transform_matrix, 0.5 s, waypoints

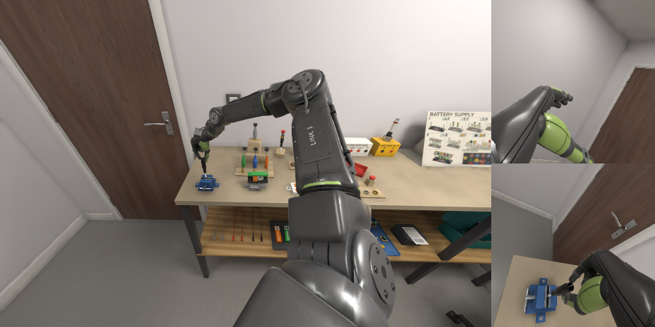R 577 -429 1010, 1 0 -100, 99 15 1, 9, tips 16 31 124, 16 63 125, 6 45 70, -9 42 62, -22 40 57. L 413 272 1334, 78 -61 -16, -62 -68 -40, 96, tips 15 12 123, 21 -106 124, 4 -106 125, -13 -107 122, -28 -104 102. Base. Head -53 35. Camera 75 -70 1394, 49 -65 -57, -80 -60 0
right matrix: -0.146 0.989 0.012 0.577 0.989 0.146 0.001 -0.429 -0.001 0.012 -1.000 1.010; gripper: 0.009; thumb: 0.016 0.031 0.124; index: 0.016 0.063 0.125; middle: 0.006 0.045 0.070; ring: -0.009 0.042 0.062; little: -0.022 0.040 0.057
left matrix: -0.136 -0.615 0.776 0.413 -0.414 -0.677 -0.609 0.272 0.900 -0.404 -0.162 1.334; gripper: 0.096; thumb: 0.015 0.012 0.123; index: 0.021 -0.106 0.124; middle: 0.004 -0.106 0.125; ring: -0.013 -0.107 0.122; little: -0.028 -0.104 0.102
base: 0.000 0.000 0.000
head: -0.923 0.611

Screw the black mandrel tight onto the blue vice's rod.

right matrix: -0.145 0.989 -0.001 0.577 0.989 0.145 0.002 -0.430 0.002 0.000 -1.000 1.011; gripper: 0.000; thumb: 0.008 0.042 0.124; index: 0.026 0.053 0.124; middle: 0.006 0.045 0.069; little: -0.021 0.041 0.057
left matrix: -0.137 -0.615 0.777 0.413 -0.414 -0.677 -0.609 0.272 0.900 -0.405 -0.162 1.334
head: -0.921 0.611
